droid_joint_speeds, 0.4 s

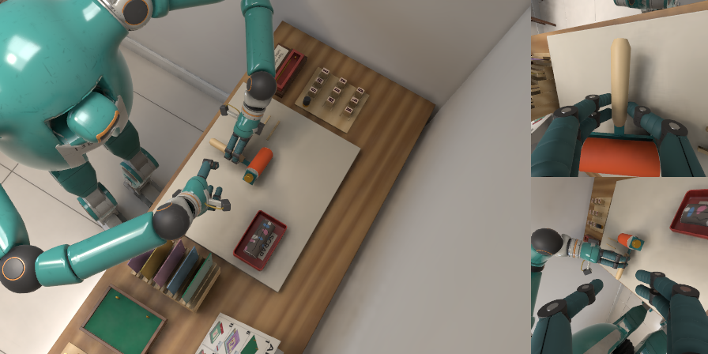R joints 88 35 -61 85 115 -65 117, 440 112 231, -20 68 -71, 50 -55 -67, 44, tips 0 -31 145, 12 30 146, -12 30 146. L joints 32 76 -32 118 92 -62 -38, 390 241 64, 13 -49 -86, -19 84 -50, 15, tips 0 16 145, 12 -16 146, -12 -15 146. Torso joints 482. Base. Camera 740 -150 1412, -17 28 -94, 72 69 7

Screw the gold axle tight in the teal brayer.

[-0.13, 0.38, 0.20, 0.59, -0.02, -0.05, -0.36, 0.61, 0.000, -0.005, 0.000, 0.000, 0.002, 0.000, 0.000, 0.003, 0.000, 0.52, -0.28, -0.40, 0.05, -0.52, -0.63, 0.58, 1.00, 0.000, 0.000, 0.000, 0.000, 0.000, 0.000, 0.000, 0.000, 0.000, 0.000, 0.000, 0.000, 0.000]
